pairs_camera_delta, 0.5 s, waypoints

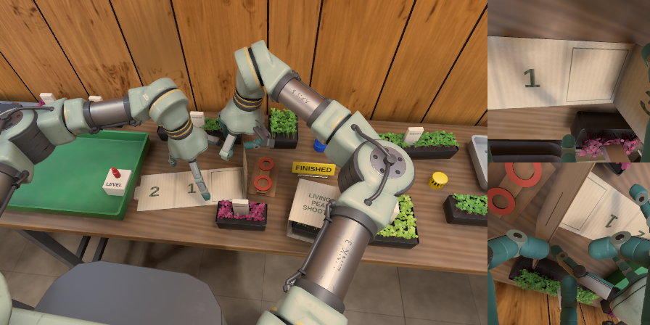R -22 -37 796, -19 58 79, -98 -6 -20, 42, tips 0 -29 133, 25 15 132, -25 14 133. L -103 17 851, 24 58 78, 75 -62 24, 142, tips 0 83 147, 79 -46 142, -70 -41 147. Base. Camera 759, -5 -58 -82

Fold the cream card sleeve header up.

R: position x=+13 y=+1 z=+3 rotation rx=-0.1 ry=-0.1 rz=-0.1 grip=+2 thumb thumb_x=+0 thumb_y=-2 thumb_z=+2 index index_x=+0 index_y=+0 index_z=+0 middle middle_x=-1 middle_y=+0 middle_z=+0 | L: position x=-11 y=+0 z=+3 rotation rx=+2.2 ry=-5.7 rz=+10.7 thumb thumb_x=+0 thumb_y=-1 thumb_z=+0 index index_x=-8 index_y=+5 index_z=+4 middle middle_x=+0 middle_y=+0 middle_z=+0 | base forward=+0 left=+0 turn_left=+0.0
